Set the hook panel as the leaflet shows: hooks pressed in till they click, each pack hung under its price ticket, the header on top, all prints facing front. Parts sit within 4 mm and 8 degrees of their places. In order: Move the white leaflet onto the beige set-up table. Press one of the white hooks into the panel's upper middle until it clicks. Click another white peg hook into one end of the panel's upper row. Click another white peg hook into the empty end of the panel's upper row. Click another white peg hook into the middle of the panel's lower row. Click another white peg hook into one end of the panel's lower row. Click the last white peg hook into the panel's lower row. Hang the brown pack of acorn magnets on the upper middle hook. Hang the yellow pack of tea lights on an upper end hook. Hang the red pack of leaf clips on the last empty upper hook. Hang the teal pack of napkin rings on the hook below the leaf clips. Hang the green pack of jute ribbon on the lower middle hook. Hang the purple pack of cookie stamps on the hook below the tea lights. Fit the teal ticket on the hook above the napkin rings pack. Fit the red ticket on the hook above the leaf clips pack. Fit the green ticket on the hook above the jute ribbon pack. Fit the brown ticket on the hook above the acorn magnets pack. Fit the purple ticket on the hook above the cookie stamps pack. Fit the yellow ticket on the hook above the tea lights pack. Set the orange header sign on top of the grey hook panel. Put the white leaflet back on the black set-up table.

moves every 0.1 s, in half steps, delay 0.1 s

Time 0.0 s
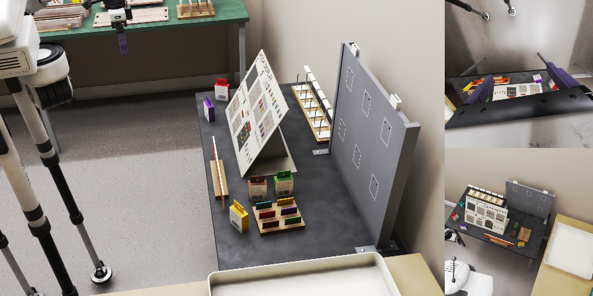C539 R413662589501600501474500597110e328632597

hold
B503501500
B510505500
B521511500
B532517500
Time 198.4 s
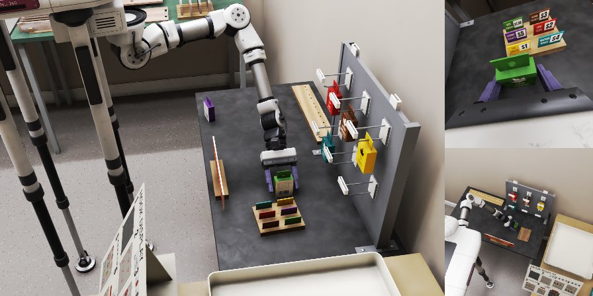C539 R540757513511561422401501487072e504655613

hold
R500500500500500500496
hold
R500500500500500500496
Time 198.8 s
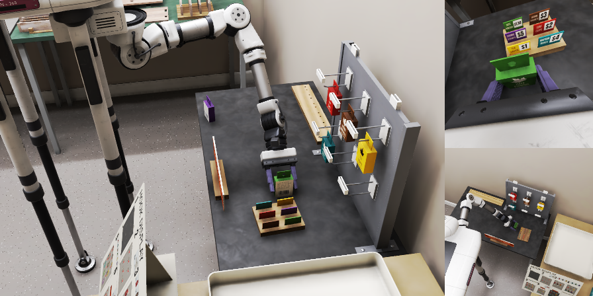C539 R540757513511561422401501487064e504655613

hold
R500500500500500500496
hold
R500500500500500500496
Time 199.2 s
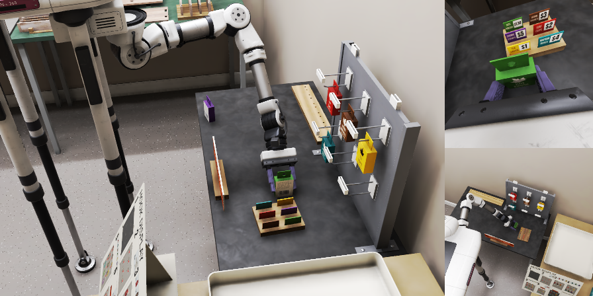C539 R540757513511561422401501487058e504655613

hold
R500498500500500500496
R500488500
R502474501500500500505
R504456499502496501500
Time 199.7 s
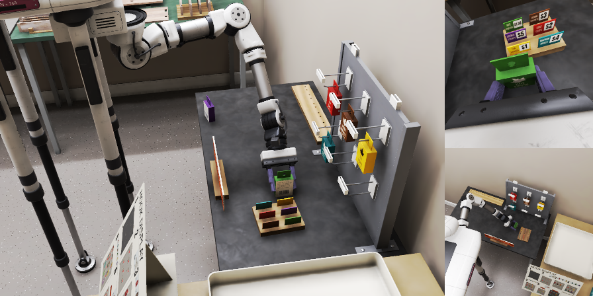C539 R540755513511561422401501486056e504653613

R507442498503492503500
R512434496506482506500
R520430492509474511500
R522426491510468514500
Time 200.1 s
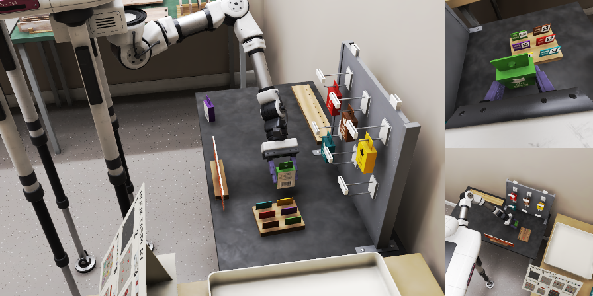C539 R542744512516564425403498478056e503640612

R522424491513466513500
R520428492511464512500
R520432492509462509500e484436478
R520436492510462508500e485458493
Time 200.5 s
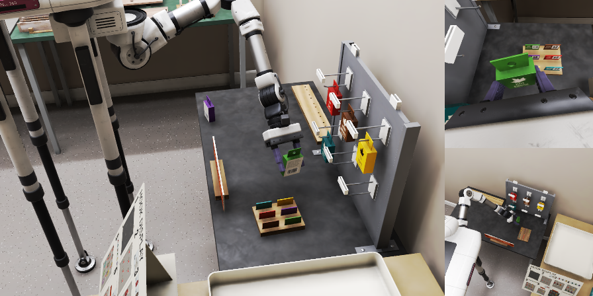C539 R546729510527571435411492455056e499625608

R516440489508462507500e491488509
R509450491506462506500e497522528
R509456491506460502500e506546532
R507464492505460497500e513560525
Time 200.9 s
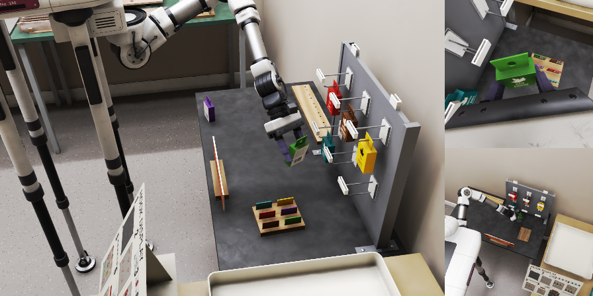C539 R549717509539576448427491432056e499627612

R503470491504460495500e516552508
R503480492503460492500e517530487
R502486494503462491500
R506496496501462490500
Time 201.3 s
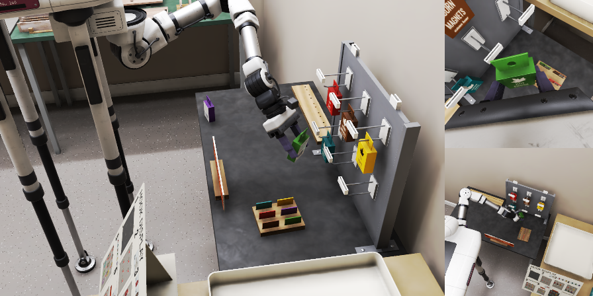C539 R549712507554576463449495414056e502634610

R511504497501462490500
R517514499502462488500
R521520501502462488500e523524442
R527530503502462488500e523528438
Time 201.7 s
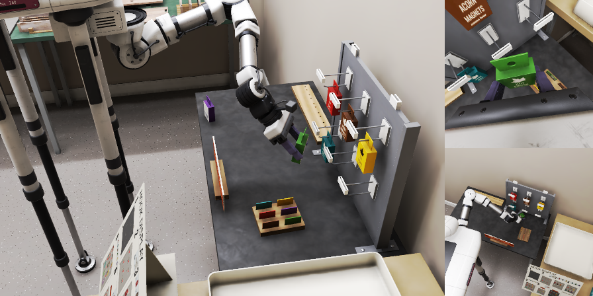C539 R552713507567571480473499404056e507639601

R534538505500462487500e520524433
R542548508501462485500e520534435
R546552507501464485500e518544434
R542558508500472487500
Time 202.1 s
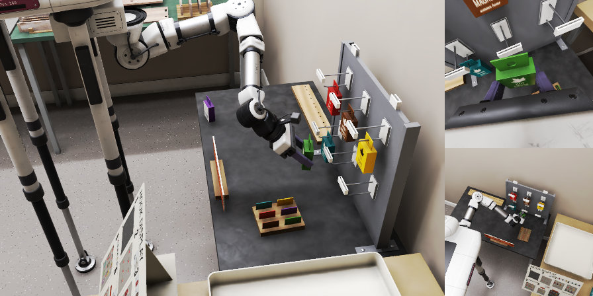C539 R559721508576565500500500400056e511646588

R536558506501480492500
R525550506
R516536501
R508518503498500499500
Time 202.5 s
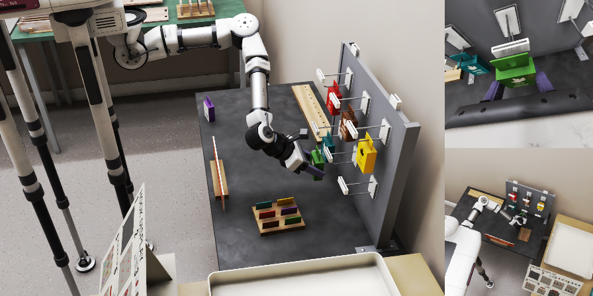C539 R566732509578562509512500401056e512654583

R502506501
R500500500500500500500
hold
R500500500
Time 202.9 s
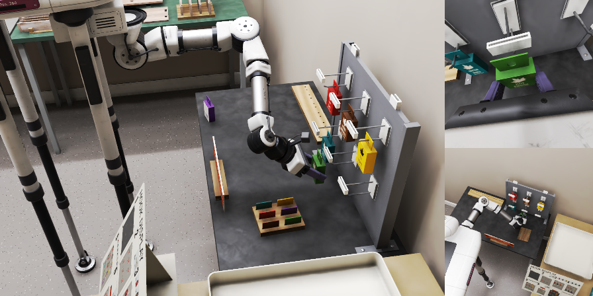C539 R567734509578561509512500401056e512655583

hold
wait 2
R504510499
R508522501
R518534502
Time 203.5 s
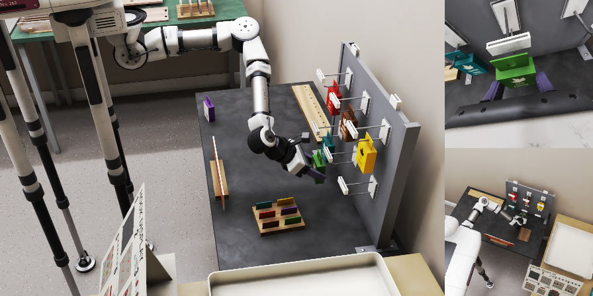C539 R567735509578561509512500401056e512656582

R527538503501498498500
R533528503
R533516503e503506491
R534504505
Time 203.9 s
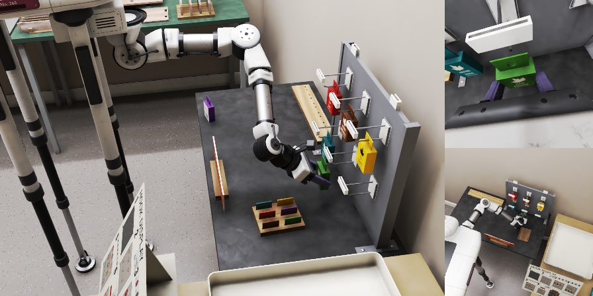C539 R573741510579561510513500401056e512660580

R530502504
R530504504
R528504503
R528502503
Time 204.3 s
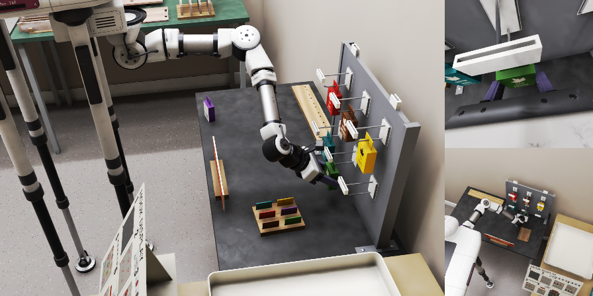C539 R579742511579561510513500401056e512661580

R528502503
R525502502
R519502500
R510500501
